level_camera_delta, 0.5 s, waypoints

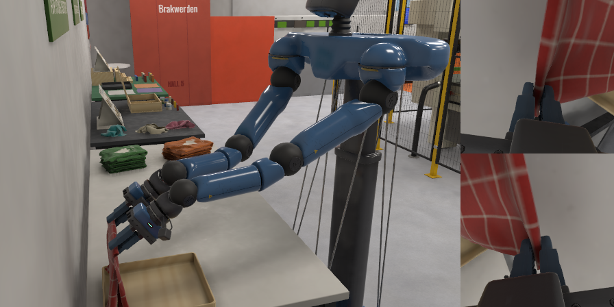R -343 577 1134, -79 57 -24, -54 -82 -17, 11. L -298 579 990, -79 57 -24, 54 82 17, 11. Base. Camera 800, 0 31 95, 100 0 0

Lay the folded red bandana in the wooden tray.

R635640543512500460495 L635640544512500460494 B500500500
